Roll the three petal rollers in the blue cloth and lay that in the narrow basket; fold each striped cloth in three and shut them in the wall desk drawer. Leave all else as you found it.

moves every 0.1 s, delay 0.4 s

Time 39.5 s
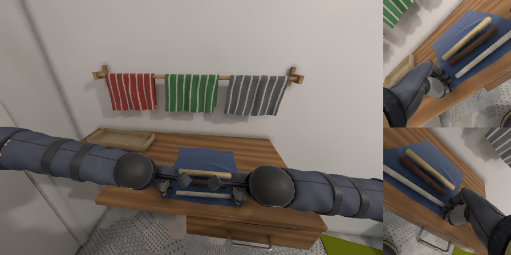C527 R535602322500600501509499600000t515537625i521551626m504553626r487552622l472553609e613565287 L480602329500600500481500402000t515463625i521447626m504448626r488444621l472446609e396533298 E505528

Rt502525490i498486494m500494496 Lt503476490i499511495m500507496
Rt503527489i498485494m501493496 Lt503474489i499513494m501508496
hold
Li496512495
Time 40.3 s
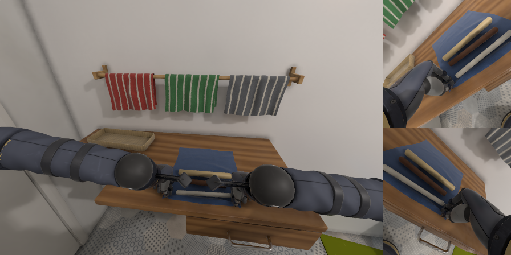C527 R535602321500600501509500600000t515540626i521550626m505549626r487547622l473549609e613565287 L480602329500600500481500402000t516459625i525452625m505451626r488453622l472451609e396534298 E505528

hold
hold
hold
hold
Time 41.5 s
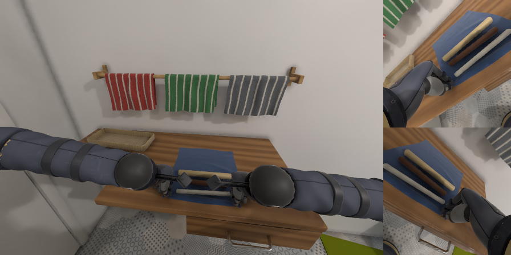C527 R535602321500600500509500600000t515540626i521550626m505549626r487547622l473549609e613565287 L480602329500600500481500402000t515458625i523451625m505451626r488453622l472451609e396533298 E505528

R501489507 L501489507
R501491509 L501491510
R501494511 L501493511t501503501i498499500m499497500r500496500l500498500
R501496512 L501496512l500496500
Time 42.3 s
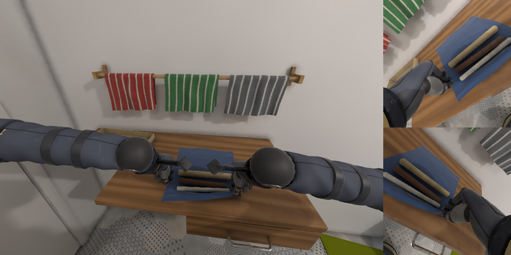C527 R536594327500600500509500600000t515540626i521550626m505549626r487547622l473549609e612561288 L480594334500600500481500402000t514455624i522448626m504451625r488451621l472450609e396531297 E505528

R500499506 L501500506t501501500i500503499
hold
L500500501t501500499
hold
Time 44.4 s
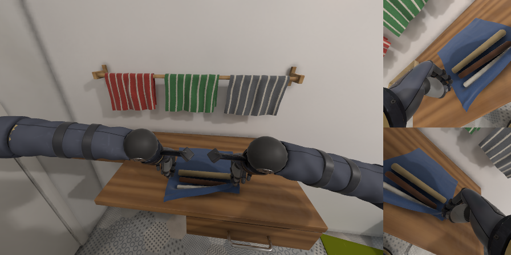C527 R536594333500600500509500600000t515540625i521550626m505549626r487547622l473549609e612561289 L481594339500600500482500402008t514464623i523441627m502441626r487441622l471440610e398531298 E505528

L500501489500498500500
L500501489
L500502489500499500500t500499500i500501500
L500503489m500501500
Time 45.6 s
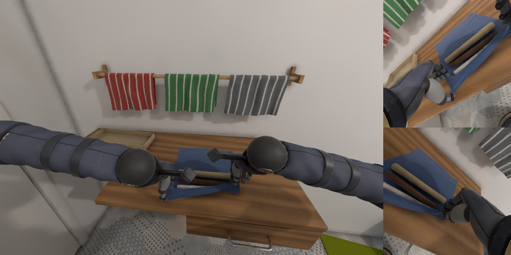C527 R536593333500600500509500600000t515540625i521550626m505549626r487547622l473549609e612561289 L481599327500600500486500401044t515483625i521424625m504424626r488423622l473421609e398531299 E505528

hold
Lm501499500
L500502500
hold
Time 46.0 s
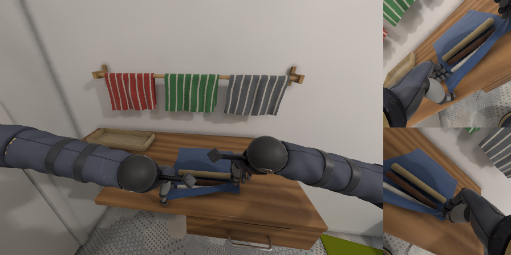C527 R536593333500600500509500600000t515540625i521550626m505549626r487547622l473549609e612561289 L481602327500600500486500401044t515483625i521424625m504424625r488423622l473421609e399533300 E505528

Lt501499499
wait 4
Lt500501501m499499500
hold
Lt500497500i500504500m500503500r500504500l500504500
Lt500495500i500505500m500504500r500505500l500506500
Li500505500m500504500r500505500l500506500
Lt500496500i500505500m500504500r500505500l500505500
Lt500496500i500506500m500504500r500505500l500505500
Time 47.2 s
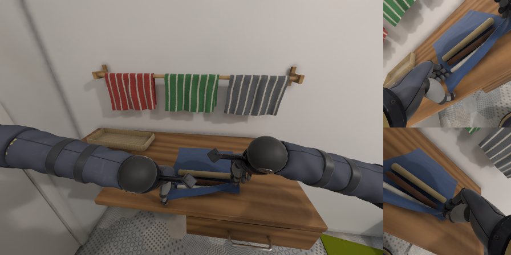C527 R536593333500600500509500600000t515540625i521550626m505549626r487547622l473549609e612561289 L481602327500600500486501401043t515482624i521424625m504424625r488424622l473422609e399533300 E505528

Lt500495500i500506500m500504500r500505500l500505500
Lt500495500i500506500m500504500r500505500l500505500
Lt500495500i500506500m500504501r500505500l500505500
Lt500494500i500507500m500504501r500505500l500505500
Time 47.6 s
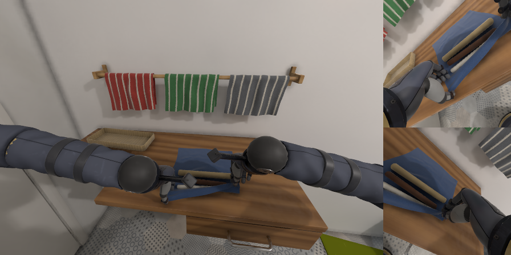C527 R536593333500600500509500600000t515540625i521550626m505549626r487547622l473549609e612561289 L481602327500600500486501401034t515479624i521429626m504429625r488430622l472429609e399533300 E505528

Lt500494500i500507500m500505500r500505500l500505500
Lt500494500i500507500m500506500r500506500l500505500
Lt500494500i500508500m500506500r500506500l500505500
Lt500494500i500508499m500506500r500506500l500505500
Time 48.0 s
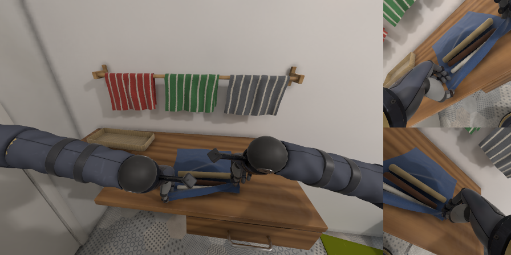C527 R536593333500600500509500600000t515540625i521550626m505549626r487547622l473549609e612561289 L481602327500600501486501401024t515474625i521435626m504434626r488437622l472435609e398533300 E505528

Lt500494500i499509499m500506500r500506500l500505500
Lt500494499i499508498m500506499r500506500l500505500
Lt500494499i500507498m500506499r500506500l501505500
Lt500493499m500506499l501505500
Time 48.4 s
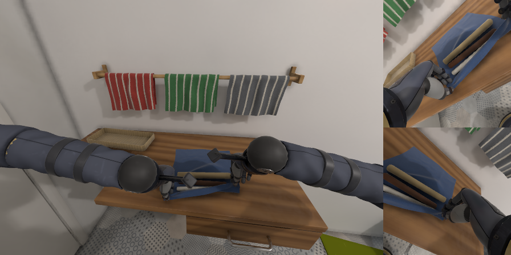C527 R536593333500600500509500600000t515540625i521550626m505549626r487547622l473549609e612561289 L481602327501600501486501401009t515466625i522443627m504441626r488444622l472442609e398533300 E505528

Lt500498500m500506500r500503499
Lt500496499i499502499m500501500
Lt501484495i498509497m501503498
Lt503471487i498516493m501506496
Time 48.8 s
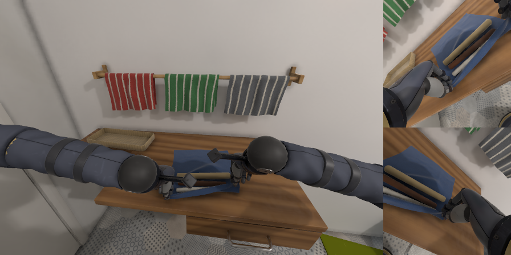C527 R536593333500600500509500600000t515540625i521550626m505549626r487547622l473549609e612561289 L481602327500600500486500401000t515463625i522449626m504449625r487452622l472449609e398533300 E505528

Lt505462481i497522490m501509495
hold
Lt506463481
hold
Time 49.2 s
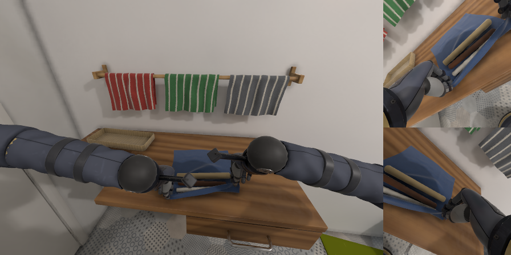C527 R536593333500600500509500600000t515540625i521550626m505549626r487547622l473549609e612561289 L481602327500600500486500401000t514462625i519448626m504451625r487453621l473451609e399533300 E505528

Lt504462480m500509495
hold
Li496522489
hold
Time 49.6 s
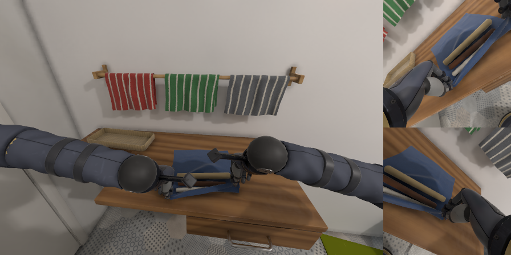C527 R536593333500600500509500600000t515540625i521550626m505549626r487547622l473549609e612561289 L481602327500600500486500401000t515461625i522449626m504451625r487453621l473451609e399533300 E505528

Li496523489
hold
hold
hold
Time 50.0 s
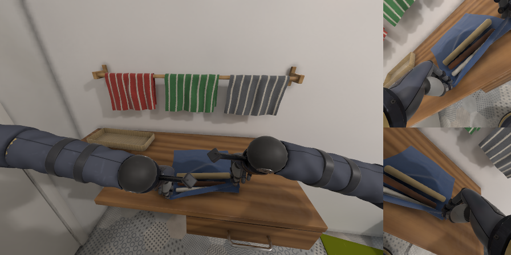C527 R536593333500600500509500600000t515540625i521550626m505549626r487547622l473549609e612561289 L481602327500600500486500401000t515460625i522448626m503453624r487453621l473451609e399533300 E505528

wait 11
L500499501
L500496502
L500492503
L499490503
L500489504
L500489506
L500491508e502494498
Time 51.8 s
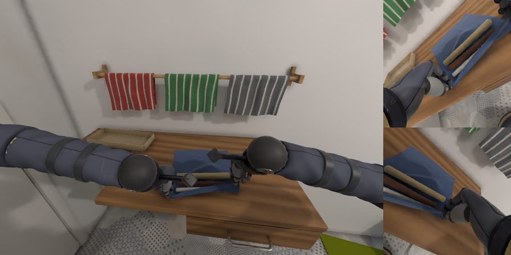C527 R536593333500600500509500600000t515540625i521550626m505549626r487547622l473549609e612561289 L481601327500600500486500401000t515460625i522448626m503453624r487453621l473451609e399532299 E505528

L500493509
L501495510
L501496511
L501497510
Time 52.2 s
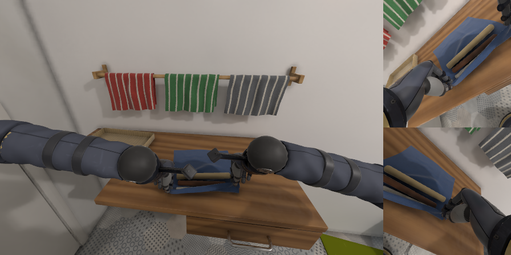C527 R536593333500600500509500600000t515540625i521550626m505549626r487547622l473549609e612561289 L481596330500600500486500401000t515459625i522448626m503453624r487453621l473451609e398530298 E505528

L500497509
L500498507
L500499505
hold
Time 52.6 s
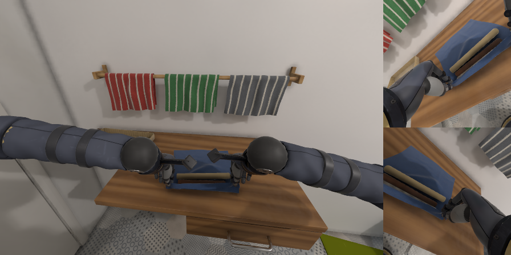C527 R536594333500600500509500600000t515540625i521550626m505549626r487547622l473549609e612561289 L481595334500600500486500401000t515459625i522448626m503453624r487453621l473451609e398530298 E505528

hold
hold
L500500500
R500500501 L500500501
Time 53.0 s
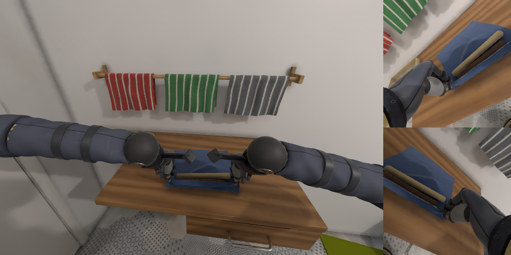C527 R536594333500600500509500600000t515540625i521550626m505549626r487547622l473549609e612561289 L481594337500600500486500401000t515459625i522448626m503453624r487453621l473451609e399530298 E505528

R500500503 L500500503500499500500
R500500506500499500500 L500500505
R500500508 L500500507
R501500510500499500500 L500500508
R501500510500498500500 L500500508500499500500
R500500510 L500500509
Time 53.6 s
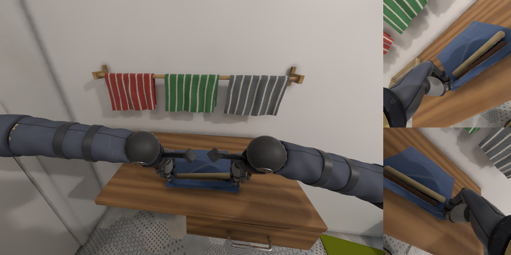C527 R536594334500600500508500600000t515540625i521550626m505549626r487547622l473549609e611561289 L481594338500600500487500401000t515459625i522448626m503453624r487453621l473451609e399530299 E505528

R500500510500499500500e499496501 L500500508500499500500
R500500510500499500500 L500500508
R500500509 L500500508500499500500
R500501509500499500500 L500500508
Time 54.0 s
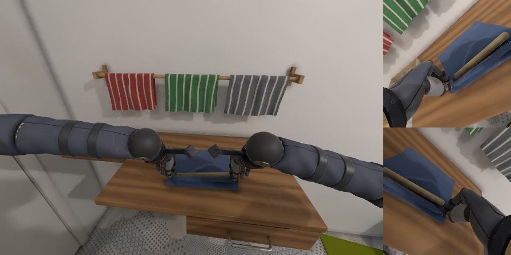C527 R537594338500600500506500600000t515540625i521550626m505549626r487547622l473549609e611562289 L481594341500600500488500401000t515459625i522448626m503453624r487453621l473451609e400530299 E505528

R501500510 L501499509
R501500510500499500500 L501500508500499500500
R500500510501499500500 L500500508
R500500509501499500500 L500501508
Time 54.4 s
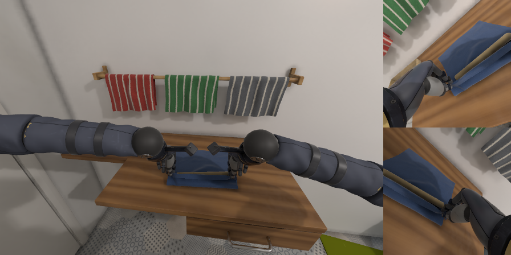C527 R537595342500600500505500600000t515540625i521550626m505549626r487547622l473549609e610562290 L481595345500600500489500401000t515459625i522448626m503453624r487453621l473451609e401531300 E505528

R500501509500499500500 L500501508
R500501510500499500500 L500501508501499500500
R500501510500499500500 L500501508
R500501510500499500500 L500501508
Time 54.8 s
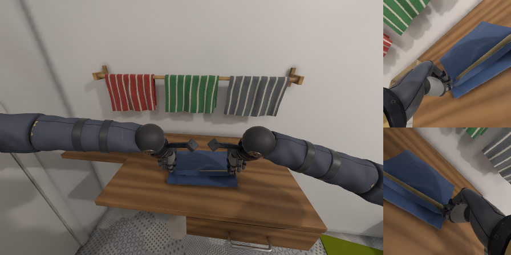C527 R537595347500600500503500600000t515540625i521550626m505549626r487547622l473549609e609562290 L481595349500600500490500401000t515459625i522448626m503453624r487453621l473451609e402531301 E505528

R500501510500499500500 L500501508
R500501509 L500501508
R500501508501499500500 L500500507500499500500
R500500507 L501500506
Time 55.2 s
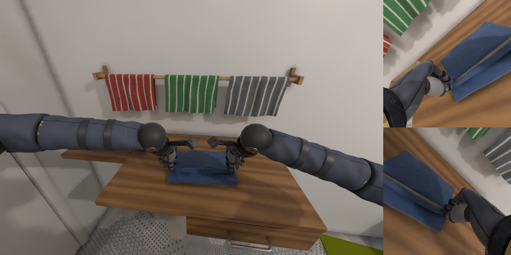C527 R537595351500600500502500600000t514540625i521550626m505549626r487547622l473549609e608562291 L481595352500600500491500400000t515459625i522448626m503453624r487453621l473451609e403532302 E505528

R500500505500499500500 L501500504
R500500503 L500501503
hold
hold
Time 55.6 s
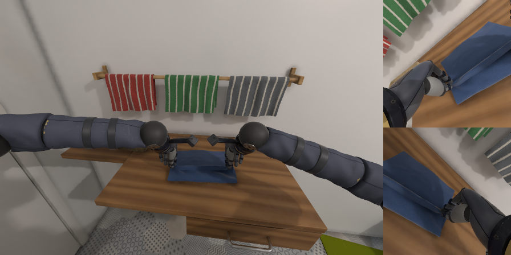C527 R537596355500600500500500600000t514540625i521550626m505549626r487547622l473549609e607563292 L482596356500600500492500400000t515459625i522448626m503453624r487453621l473451609e404533303 E505528

hold
hold
hold
hold
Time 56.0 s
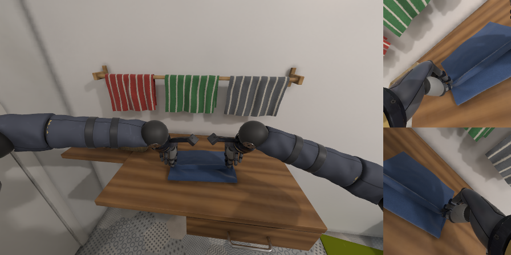C527 R537596356500600500500500600000t514540625i521550626m505549626r487547622l473549609e607563292 L482596357500600500492500400000t515459625i522448626m503453624r487453621l473451609e404533304 E505528

hold
hold
hold
R500501503 L500501502
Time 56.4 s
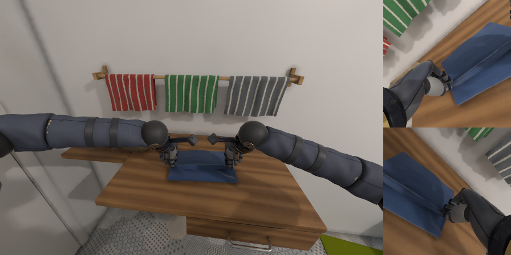C527 R537596356500600500500500600000t514540625i521550626m505549626r487547622l473549609e607563292 L482596357500600500492500400000t515459625i522448626m503453624r487453621l473451609e404533304 E505528

R500502505 L500502504
R500502506 L500503506
R500502505 L500502506
R500501503 L500501503
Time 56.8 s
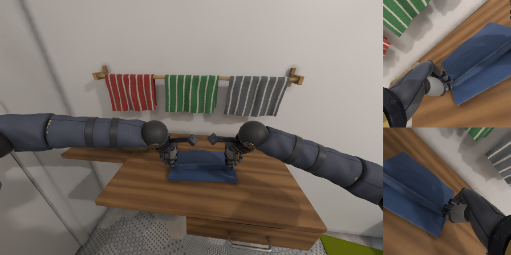C527 R537596356500600500500500600000t514540625i521550626m505549626r487547622l473549609e607563292 L482596357500600500492500400000t515459625i522448626m503453624r487453621l473451609e404533304 E505528

hold
hold
hold
hold
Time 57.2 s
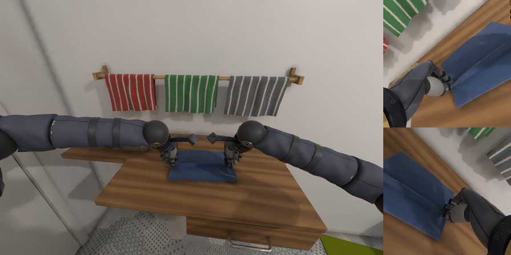C528 R537597358500600500500500600000t514540625i521550626m505549626r487547622l473549609e606563293 L482597359500600500492500400000t515459625i522448626m503453624r487453621l473451609e405534304 E505528

R500500501t503522491i498488495m500495497r500502500l499502500 L500500501t504467484i497520491m502505498r500498501l499499500
R500500502t502508496i499500499m499504499r500508500l498508501 L500500502t502485493i498506497m501496500r500492501l498491501
R500500503t501492499i500512500m499513500r500519502l499517501 L500500504t501506499i499490499m500484501r499480502l499484501
R500499504t501486500i501515501m500512500r500513500l500518500 L500499504t501515500i499486499m500481502r500485500l500483500
R500499504t501483500i501517500m500513500r501507499l501512499 L500499504t501518501i500485499m501485501r501492499l501492499
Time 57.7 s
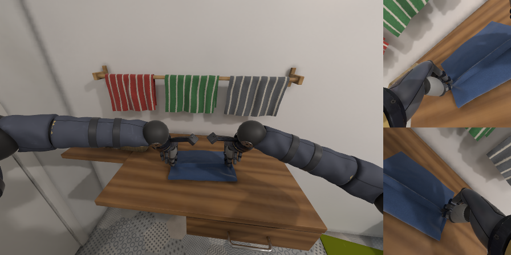C527 R537597359500600500500500600000t514540625i521550626m505549626r487547622l472549609e606563293 L482597359500600500492500400000t515459625i522448626m503453624r487453621l473451609e405534304 E505528

R499499504t500491500i500508499r500506499l501506499 L500499504t500511501i500491500r501495499l501494499
R499500503i500502499r500505500 Lt500503500i500498500m501498500
R500500502i500499500 L500500502
Rt500501500
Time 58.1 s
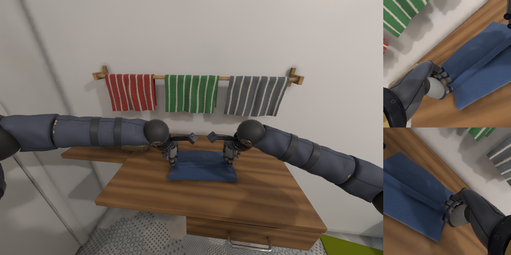C528 R537597360500600500500500600016t515531625i521563626m504561626r487563622l471567610e605563293 L482597361500600500492500400016t515468624i521437625m503436626r487436622l472434610e405534305 E505528

hold
hold
R499493498503499500500 L499494500
R498487496506497500500 L497487501
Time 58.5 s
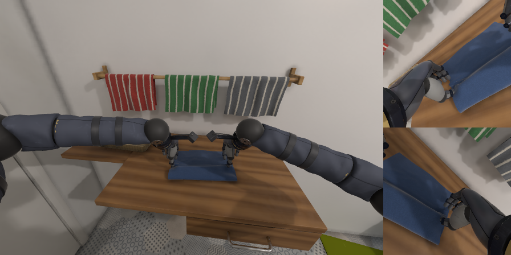C527 R537597361500600500500500600027t515526624i521568625m504567625r487568622l472570609e605563294 L482597362500600500492500400027t515474624i521432625m504432626r488432622l472430609e406534305 E505528

R492485491509494501500 L491484503500501500500
R486488487511492502500 L484485505
R481493484511492502500e507501495 L478490508500502500500e486498489
R478498483511492502500 L475495509500502500500
R478500482511492502500 L474497509500502500500
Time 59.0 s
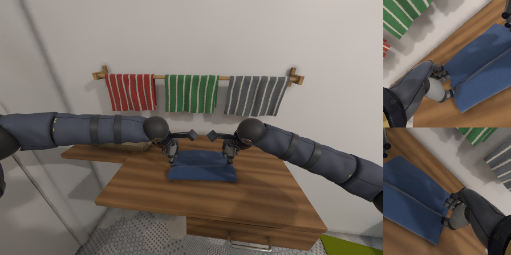C528 R536594361500600504498496600026t515526624i521568626m504567625r487568622l472570609e606563293 L481594362500600500491500400027t515474624i521433625m504432626r488432622l472430609e405533304 E505528

R478501482510492502500 L474497508500502500500
R478501482510492502500 L475497508500503500500
R478501482510492503500 L475498508500503500500
R479501483510492503500 L476498508500502500500
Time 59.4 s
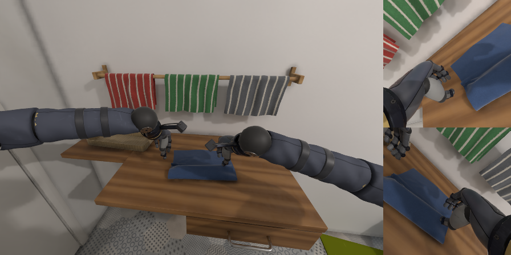C527 R529590355496598521486479597026t515526624i521568626m504567625r487568622l472570609e608563291 L473589365500600500489500401027t515474624i521433625m504432626r488432622l472430609e400532300 E505528

R482501485509493502500 L479498507500502500500
R486501489507495501500 L484498505
R490501492504497501500e497502502 L489499503
R495500496502498501500 L494500502
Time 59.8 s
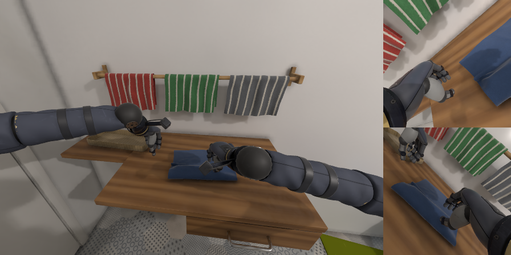C527 R518590347488592536475462589026t515526624i521568626m504567625r487568622l472570609e608568291 L460588369500600500485500401027t515474624i521433625m504432626r488432622l472430609e391535295 E505528

hold
hold
hold
Rt504502500i500504500m500501500
